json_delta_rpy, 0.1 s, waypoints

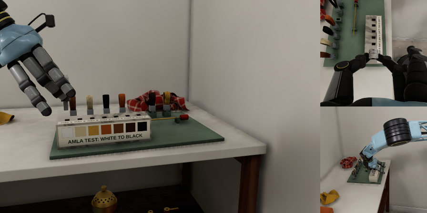R 617 -312 143, -16 -58 -80, -96 26 0, 12, tips 0 -21 175, 30 99 175, 0 15 177, -30 102 174. Camera -51 -203 246, 85 -49 -22, -50 -87 0

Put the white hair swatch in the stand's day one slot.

{"arm": {"position": {"x": -0.4, "y": 1.1, "z": -8.1}, "rotation": {"roll": 0.3, "pitch": 0.2, "yaw": 0.0}, "grip": 0.00, "thumb": {"thumb_x": 0.0, "thumb_y": 12.5, "thumb_z": -4.7}, "index": {"index_x": 0.0, "index_y": -0.1, "index_z": 0.1}, "middle": {"middle_x": 0.0, "middle_y": -19.7, "middle_z": -8.8}, "ring": {"ring_x": 0.0, "ring_y": -1.9, "ring_z": 1.0}}}
